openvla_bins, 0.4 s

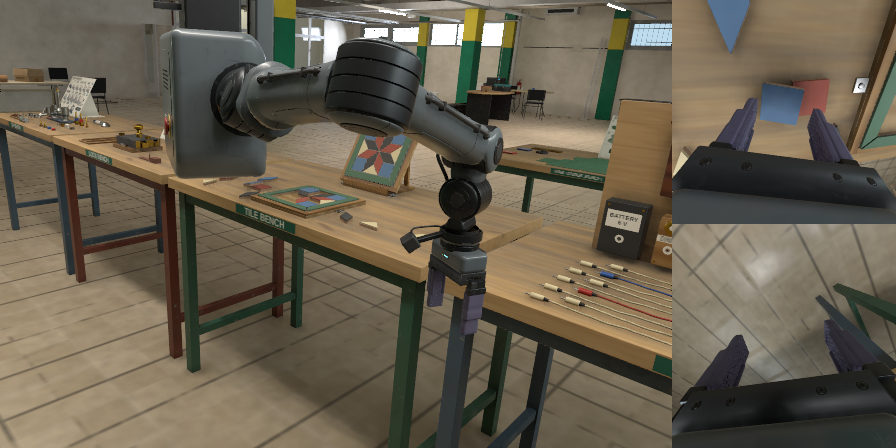R 199 153 897, -4 95 30, -36 -29 88, 94. L -309 -187 1916, 13 97 19, 59 8 -80, 63. Base. Camera 460, 5 -95 -30

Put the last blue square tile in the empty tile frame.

128 128 128 128 128 128 255 127 135 132 117 126 130 171 128 128 128
